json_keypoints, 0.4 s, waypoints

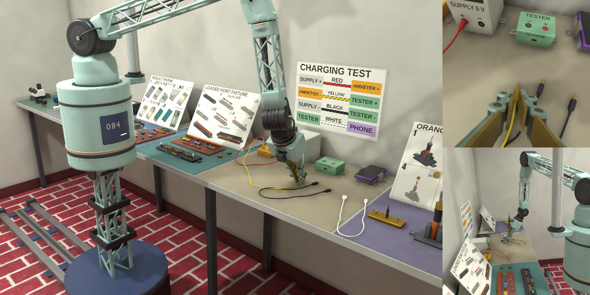R 710 467 28, -2 53 -85, 100 5 0, 10. Base. Camera 1479 -757 670, -66 67 -34, 71 70 -1
{"arm": {"points": [712.4, 403.0, 129.4, 694.7, 465.9, 27.7, 724.4, 467.2, 27.7]}, "base": [0.0, 0.0, 0.000]}

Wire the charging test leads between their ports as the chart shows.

{"arm": {"points": [712.9, 400.8, 144.8, 701.8, 464.4, 43.1, 721.8, 464.8, 43.1]}}
